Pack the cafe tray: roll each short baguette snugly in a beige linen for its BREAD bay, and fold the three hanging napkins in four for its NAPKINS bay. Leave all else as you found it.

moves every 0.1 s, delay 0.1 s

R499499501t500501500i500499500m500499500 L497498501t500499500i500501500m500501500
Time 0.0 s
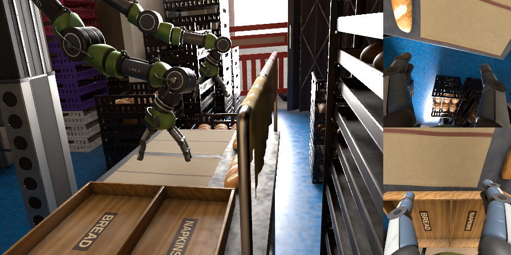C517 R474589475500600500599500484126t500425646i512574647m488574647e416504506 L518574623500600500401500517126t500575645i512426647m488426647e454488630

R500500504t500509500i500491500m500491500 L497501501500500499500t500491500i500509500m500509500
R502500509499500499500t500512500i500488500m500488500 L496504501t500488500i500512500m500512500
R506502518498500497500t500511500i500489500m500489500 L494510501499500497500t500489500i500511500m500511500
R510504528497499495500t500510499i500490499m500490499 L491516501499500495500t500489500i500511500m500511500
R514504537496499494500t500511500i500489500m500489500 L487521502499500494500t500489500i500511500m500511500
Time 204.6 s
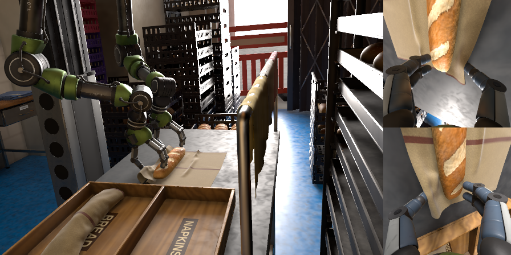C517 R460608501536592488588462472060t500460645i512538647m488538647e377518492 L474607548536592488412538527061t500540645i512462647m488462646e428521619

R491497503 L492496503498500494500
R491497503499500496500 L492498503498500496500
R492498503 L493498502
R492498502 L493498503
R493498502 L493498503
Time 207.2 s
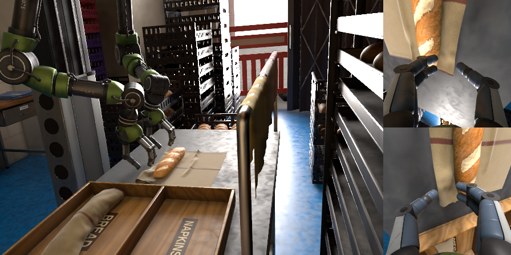C517 R452606504531595491591468473033t500475645i512524646m488525646e372516489 L466606550530595491409531527034t500525645i512475646m488475646e427520624

R497506501502500509500 L497506501503500508500t500501501i500499501m500500501
R497508501502500509500 L497508501503500509500t500501501
R497508501503500509500 L498508501503500509500
R498509501503500509500 L498508500502500508500
R499509501503500508500 L499509501502500508500
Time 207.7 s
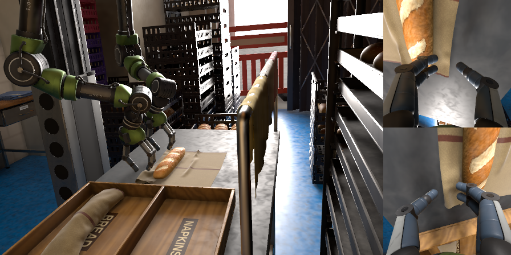C517 R450609504518598495594481472035t500474646i512525647m488526646e377518492 L465609551517598495406518528035t500526646i512474647m488475647e428521618

R500509500502500507500 L500509500502500507500
R500509500502500506500 L500509500502500506500
R501508500501500505500 L501508500502500505500
R500507500501500504500 L500508500
R500506500 L500506500i500500499
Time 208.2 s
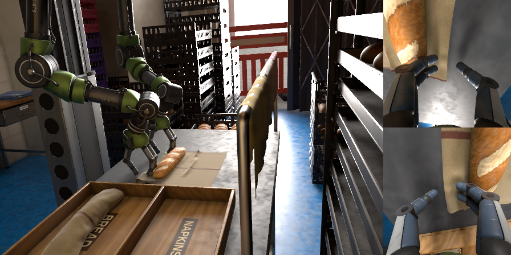C517 R450613504508600497596491472035t500474646i512525647m488526646e384520494 L464612551508600497404508528035t500526646i512474647m488475647e431522613

R499505500 L500505500
hold
Rt500499500
Rt500498500 L500502500500500500500t500501500
Rt500497501
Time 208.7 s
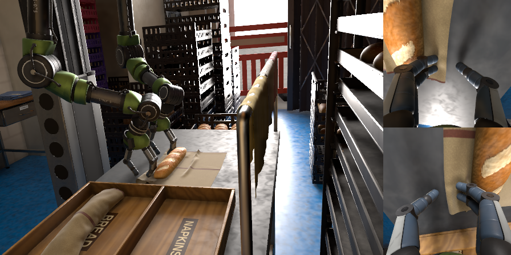C517 R450614504506600498596493472033t500475645i512525647m488526646e386520494 L464614551507600498404507528034t500526645i512475646m488475647e432522611

hold
Rt500497501
Rt500503501i500495500m500496500 L500502500t500496501i500504501m500506500
hold
R501503500i500495500m500496500 L501502500i500505500m500506499
Rt500504500i500495500m500496500 Lt500495500i500506500m500506500
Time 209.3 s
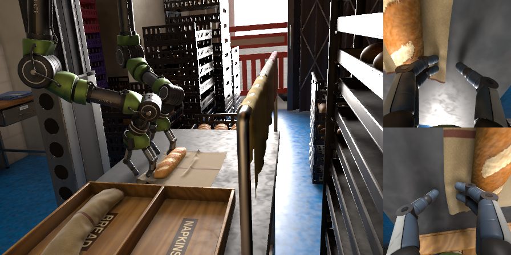C517 R450614504506600498596494472030t500476645i512522647m488523646e386520494 L464614551506600498404506528030t500525645i512477647m488478647e432522611

R503503499t500504500i500495500m500496500 L503502499500500500500t500495500i500506500m500506500
Ri500495500m500496500 Lt500495500i500506500m500505500
R503503499t500504500i500495500m500496500 Lt500495500i500506500m500506500
R503502499500501499500t500504501i500495500m500496500 Lt500495500i500506500m500506500
Ri500495500m500496500 L501502500t500495500i500506500m500505500
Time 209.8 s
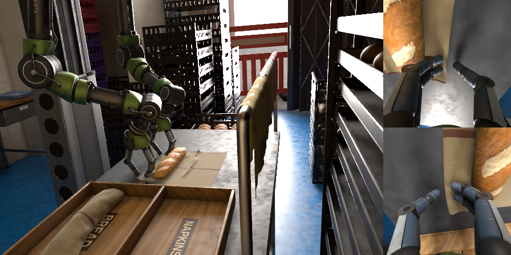C517 R450614504506600498596494472020t500479645i512515647m488518646e386520494 L465614551506600498404506528016t500519645i512485647m488486647e432522611

R502502499500500500500t500504501i500495500m500496500 Lt500495500i500506500m500506500
Rt500505500i500495500m500496500 L502501500500500500500t500496500i500506499m500506499
R503503499t500505500i500494500m500495500 Lt500496500i500506499m500506499
Rt500505500i500494500m500495500 Lt500496501i500506500m500506500
Rt500505500i500494500m500495500 L501501500t500496500i500505500
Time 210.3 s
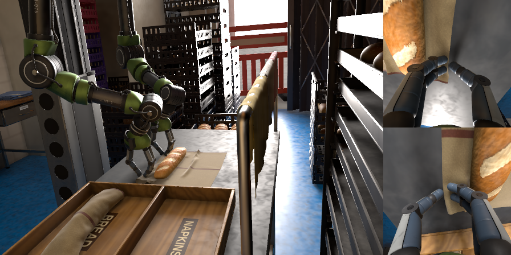C517 R451614504505600498596494472008t500485645i512508647m488512646e387521495 L465614551505600498404506528001t500512645i512493647m488494646e432522610

R501502500t500504500i500494500m500495500 Lt500496500i500505500m500504500
Rt500504500m500495500 L501501500500500500500t500495500
R500502500500500500500t500504500m500495500 Lt500494500
Rt500505500m500495500 Lt500494499
Rt500505500m500495500 Lt500495499
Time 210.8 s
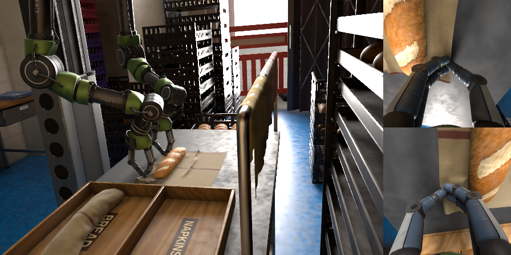C517 R451614504506600498596494472000t500491645i512501647m488505647e387521495 L466614551505600498404505528000t500509646i512497648m488497647e432522610

Rt500505500 Lt500492496i500507497m500506497
Rt500506499 Lt500487493i500512494m500511495
Rt500504498i500496498m500496498 Lt500483491i500515493m500514493
Rt500510495i500492496m500491496
Rt500515492i500488494m500487494
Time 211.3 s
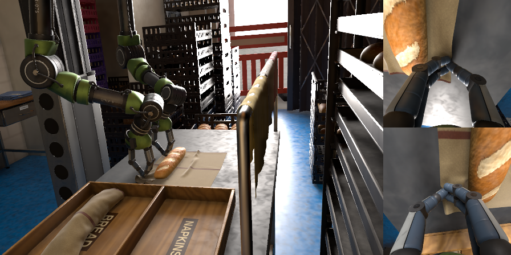C517 R451614504505600498596494472000t500493646i512502647m488503647e387521495 L466614551505600498404506528000t500507646i512498647m488498647e433522610

Rt500516492i500487494m500487494
Ri500487494
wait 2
R498502500 L498501501
R496502501 L497501501
R493502502 L494501502500500501500
R490502503500500501500 L491501503
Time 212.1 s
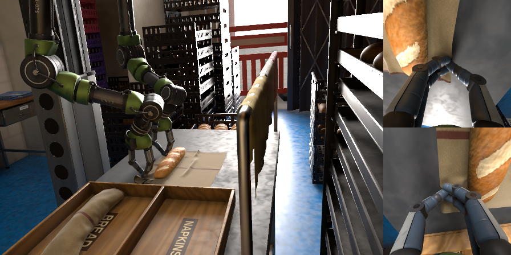C517 R451614504506600498596494472000t500494645i512500647m488500646e387521495 L465614551505600498404506528000t500507646i512498647m488498647e432522610

R488502503 L488501504
R487502504 L488501504501500501500
R487502504500500501500 L488501505
R487502504 L488501505
R487502503 L488501505
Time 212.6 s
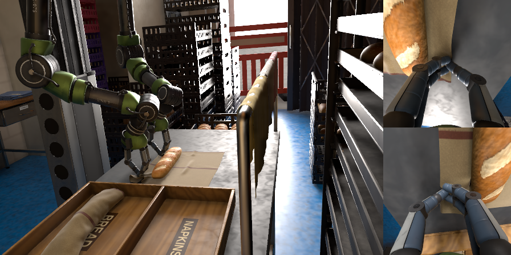C517 R447614506505600498596495472000t500494645i512500647m488500646e384520494 L461614552504600499404504528000t500507646i512498647m488498647e431522612

R487502503501500501500 L488501504500500501500
R487502503 L488501504
R488502504500500502500 L488501504
R488502504 L489501504500500501500
R489502503500500501500 L490501504
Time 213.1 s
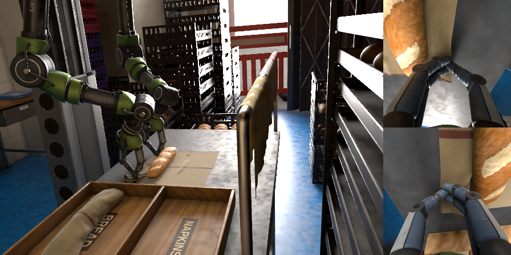C517 R442614507503600499596497472000t500494645i512500647m488500646e381519493 L456614553503600499404503528000t500507646i512498647m488498647e430522615

R491502502 L492501503
R493502501 L494501502
L496501502
hold
hold
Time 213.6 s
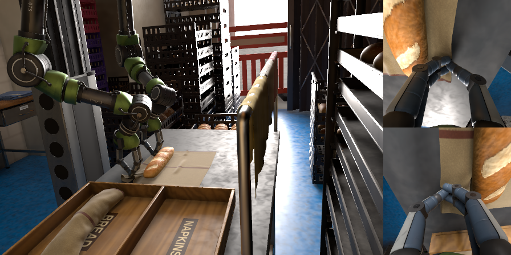C517 R440614507503600499596497472000t500494645i512500647m488500646e379518492 L454614554502600498404503528000t500507646i512498647m488498647e430521617

L499501501501500500500
hold
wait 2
R499500500499500499500 L499499501500500499500
R499497500499500498500 L499496501499500497500
R500494500498500495500 L500494501498500495500
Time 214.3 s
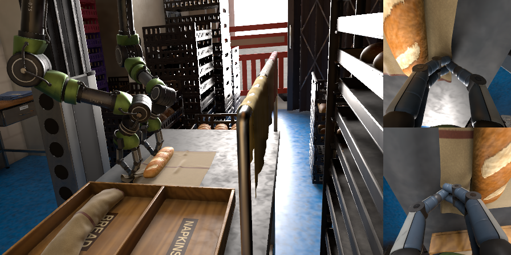C517 R440614507503600499596497472000t500495645i512500647m488500646e379518492 L454614554502600499404502528000t500507646i512498647m488498647e430521617

R502492499498500494500 L501492500498500494500
R503494499498500493500 L503494499498500493500
R504497499498500493500 L504497499498500493500
R504500499498500493500 L504500499498500493500
R504501499498500493500 L504501499498500494500
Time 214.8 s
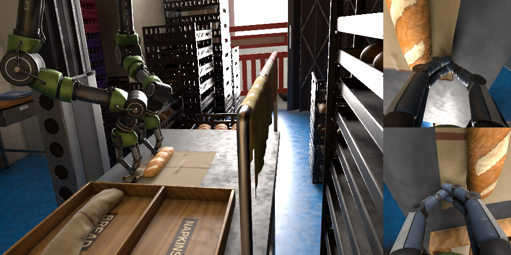C517 R441612507510599497595490472000t500495645i512500647m488500646e375517490 L455611554510599497404510528000t500507646i512498647m488498647e428520621

R502505499 L503505499498500495500
R500508500 L501508500
hold
L500504500500500500500
R500501500
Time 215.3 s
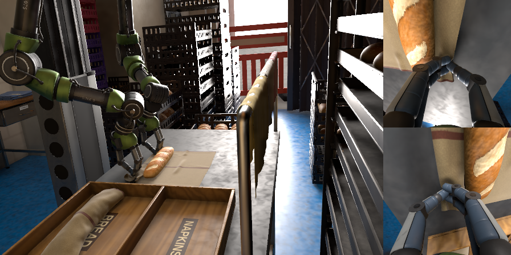C517 R442614507517598495594482472000t500495645i512500647m488500646e374516489 L456613553517598495405518527000t500507646i512499647m488498647e428520622

hold
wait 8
Ri500489494
Rt500504497i500499498m500499498 Lt500494495i500502497m500502497
Rt500482501i500515500m500520501 Lt500516500i500485500m500480501
Rt500467501i500537500m500533501 L500500500t500533500i500464500m500467501
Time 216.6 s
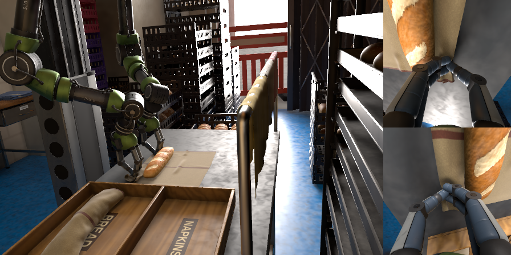C517 R442614507517598495594482472000t500495645i512501646m488502646e374516489 L456614553517598495405518527000t500508645i512498647m488497646e429520622

R500500500t500467501i500533501m500530501 Li500467501m500461500
Rt500466500i500526500m500525499 Lt500531500i500474500m500474499
Rt500471499i500514499m500514499 Lt500526499i500484499m500486499
Rt500474499 Lt500523499i500491499
Rt500480500 Lt500519499
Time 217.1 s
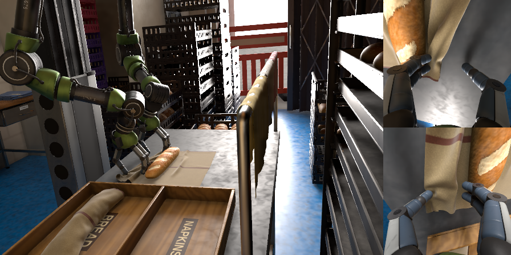C517 R442613507517598495594483472056t500463644i512537647m488536647e374516489 L457613553516599495405517527059t500538644i512462647m488460647e429520622

Rt500485500i500501500 Lt500515500
Rt500490501 Lt500512500
Rt500493501 L497504502
R497505500t500496502 L496503502t500508501
R496505500t500498502 L495503503t500507501
